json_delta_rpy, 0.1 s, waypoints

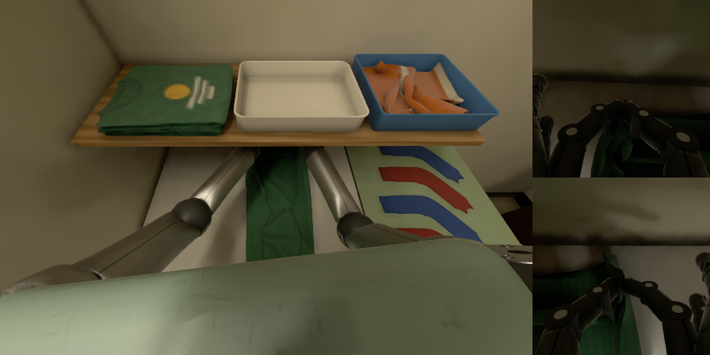R 714 -233 846, 57 -11 -82, -6 -99 10, 0, tips 0 -10 146, 23 78 145, 0 8 147, -23 78 145. L 752 -14 856, 65 2 -76, -10 -99 -11, 0, tips 0 7 144, 23 -78 145, 0 -4 148, -23 -78 146. Base. Head -6 59. Camera 123 -9 1511, 51 -6 -86, -11 -99 0

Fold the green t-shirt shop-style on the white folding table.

{"right": {"position": {"x": 0.2, "y": -0.4, "z": -0.6}, "rotation": {"roll": 0.0, "pitch": 0.0, "yaw": 0.9}, "grip": 0.01, "thumb": {"thumb_x": 0.0, "thumb_y": 35.2, "thumb_z": -24.0}, "index": {"index_x": 0.0, "index_y": -0.3, "index_z": 0.1}, "middle": {"middle_x": 0.0, "middle_y": -47.7, "middle_z": -38.7}, "ring": {"ring_x": 0.0, "ring_y": 0.3, "ring_z": 0.3}}, "left": {"position": {"x": -0.1, "y": 0.0, "z": 0.3}, "rotation": {"roll": -0.1, "pitch": 0.2, "yaw": 0.0}, "thumb": {"thumb_x": 0.0, "thumb_y": -13.6, "thumb_z": -6.5}, "index": {"index_x": 0.0, "index_y": 0.4, "index_z": -0.6}, "middle": {"middle_x": 0.0, "middle_y": 27.3, "middle_z": -16.5}, "ring": {"ring_x": 0.0, "ring_y": 1.8, "ring_z": 0.2}}, "base": {"forward": 0.1, "left": 0.0, "turn_left": 0.0}}
